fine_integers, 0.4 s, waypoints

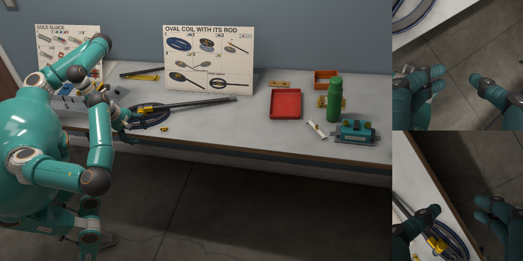R 478 -122 164, 38 13 -91, -80 -45 -40, 45, tips 0 -31 145, 12 31 146, -12 30 146. L 369 4 159, 26 -21 -94, 42 -85 31, 31, tips 0 24 145, 12 -24 146, -12 -24 146. Base. Camera 635 -1314 1234, 4 72 -69, 97 -20 -16
47768,-12159,16408,-24094,14255,-3821,4487,0,-3146,14512,1151,3066,14643,-1152,3037,14644,36913,444,15930,27725,6755,3043,3136,0,2433,14477,1151,-2423,14642,-1152,-2403,14616,0,0,0

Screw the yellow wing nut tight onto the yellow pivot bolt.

51091,-11852,17270,-24685,8600,-6097,4513,0,-3180,14510,1152,3115,14601,-1152,3077,14642,40223,1078,14358,25471,12528,2542,3198,0,2517,14490,1152,-2441,14643,-1152,-2432,14613,0,-5,0
